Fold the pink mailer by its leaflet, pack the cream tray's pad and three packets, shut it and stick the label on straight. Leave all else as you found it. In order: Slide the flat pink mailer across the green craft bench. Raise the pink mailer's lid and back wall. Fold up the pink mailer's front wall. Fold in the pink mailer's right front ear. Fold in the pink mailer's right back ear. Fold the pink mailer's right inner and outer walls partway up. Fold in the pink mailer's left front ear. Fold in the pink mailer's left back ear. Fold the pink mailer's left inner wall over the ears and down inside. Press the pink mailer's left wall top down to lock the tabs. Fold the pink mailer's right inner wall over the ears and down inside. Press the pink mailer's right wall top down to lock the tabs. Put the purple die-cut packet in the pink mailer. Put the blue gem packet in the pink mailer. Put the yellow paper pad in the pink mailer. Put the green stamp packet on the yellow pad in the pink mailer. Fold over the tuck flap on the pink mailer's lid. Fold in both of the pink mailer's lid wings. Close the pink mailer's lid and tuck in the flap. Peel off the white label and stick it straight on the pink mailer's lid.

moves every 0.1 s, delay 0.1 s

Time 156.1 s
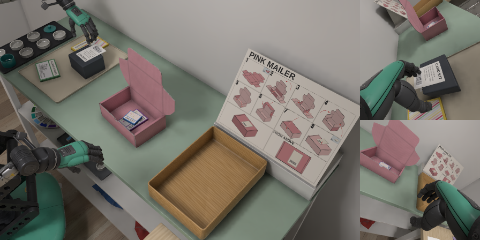C548 R429735416520597516576474560050t515514625i521579625m504579625r488580621l472582609e335713344 L390752598499600496415502553075t515498625i521408626m504408625r488400622l472400605e291711595

Lt500496500i500503500m500505500l500502501
Lt500495500i500503500m500505500r500505500l500505502
Lt500495500i500503500m500505500r500505500l500504502
Lt500496500i500503500m500505500r500505500
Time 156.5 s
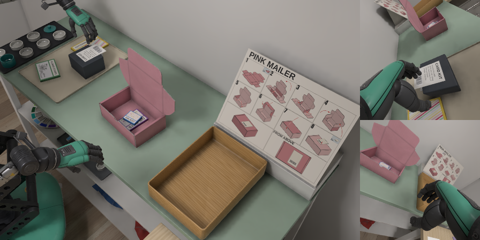C548 R429735416520597516576474560050t515514625i521579625m504579625r488580621l472582609e335713344 L390752598500600496416502554064t515492624i521412626m504414625r488407621l472404606e291711595

Lt500496500i500503500m500505500r500505500l500503501
Lt500496500i500503500m500505500r500505500
Lt500496500i500504500m500505500r500505500
Lt500496500m500505500r500505500l500504502
